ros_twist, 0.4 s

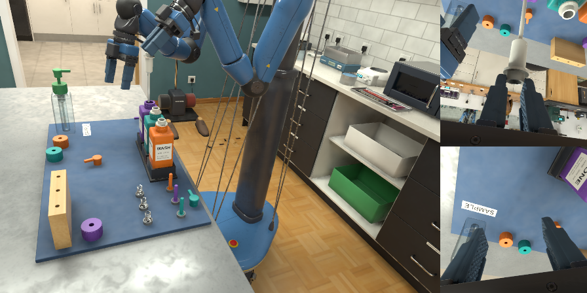R 536 -50 193, 24 9 -97, -34 94 0, 68. L 483 74 327, 70 -1 -71, 2 100 0, 20. Base. Camera 830 881 532, -54 -68 -50, -82 57 12

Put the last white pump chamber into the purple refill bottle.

right_twist: {linear: {x: 0.000, y: 0.000, z: 0.000}, angular: {x: 0.00, y: 0.00, z: 0.00}}
right_gripper: {position: 0.068}
left_twist: {linear: {x: -0.001, y: -0.002, z: -0.176}, angular: {x: 0.00, y: 0.00, z: 0.00}}
left_gripper: {position: 0.015}
cmd_vel: {linear: {x: 0.000, y: 0.000}, angular: {z: 0.000}}
